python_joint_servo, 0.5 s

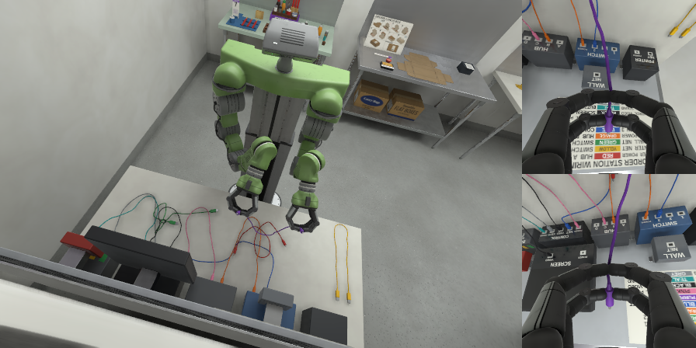R joints -41 -2 58 98 85 144 54, 515 -12 324, 76 -10 -64, 13 99 0, 0, tips 19 -6 131, 18 5 132, -18 11 129, -18 -10 129. L joints -2 -31 81 102 126 128 49, 515 217 325, 76 11 -64, -14 99 0, 0, tips 19 5 129, 18 -4 129, -18 -10 129, -18 11 129. Torso joints 723. Base. Camera 894 51 1124, -59 -3 -81, -24 96 14
right.servo_j([-0.716, -0.026, 1.010, 1.706, 1.483, 2.514, 0.937])
right.gripper.move(0.000)
right.move_thumb(0.019, -0.006, 0.131)
right.move_index(0.018, 0.005, 0.132)
right.move_middle(-0.018, 0.011, 0.129)
right.move_ring(-0.018, -0.010, 0.129)
left.servo_j([-0.037, -0.532, 1.406, 1.779, 2.202, 2.231, 0.861])
left.gripper.move(0.000)
left.move_thumb(0.019, 0.005, 0.129)
left.move_index(0.018, -0.004, 0.129)
left.move_middle(-0.018, -0.010, 0.129)
left.move_ring(-0.018, 0.011, 0.129)
torso.move(0.723)
base.move(0.000, 0.000, 0.000)

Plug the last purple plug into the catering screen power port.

right.move_thumb(0.019, 0.017, 0.110)
right.move_index(0.018, -0.029, 0.097)
right.move_middle(-0.018, -0.021, 0.102)
right.move_ring(-0.018, 0.021, 0.102)
left.move_thumb(0.018, -0.015, 0.111)
left.move_index(0.018, 0.027, 0.099)
left.move_middle(-0.018, 0.021, 0.102)
left.move_ring(-0.018, -0.021, 0.101)
base.move(0.000, -0.017, 0.000)
